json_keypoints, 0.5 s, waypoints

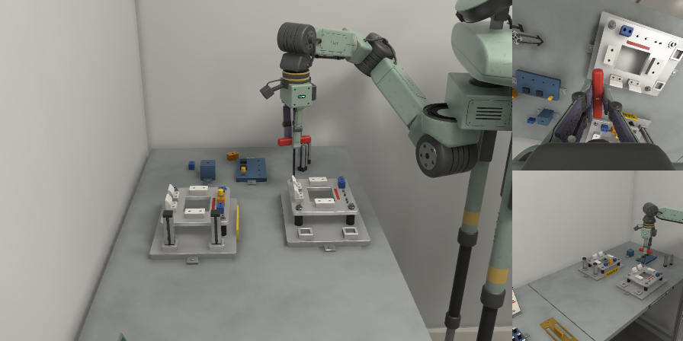R 594 23 167, 0 0 -100, -39 92 0, 14. Base. Camera 527 1350 669, 11 -91 -40, -99 -12 -1
{"arm": {"points": [594.0, 23.3, 286.9, 600.9, 7.3, 166.9, 587.6, 39.0, 166.9]}, "base": [0.0, 0.0, 0.000]}

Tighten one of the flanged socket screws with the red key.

{"arm": {"points": [593.8, 23.1, 285.8, 587.6, 15.2, 165.8, 600.4, 30.7, 165.8]}, "base": [0.0, 0.2, 0.000]}
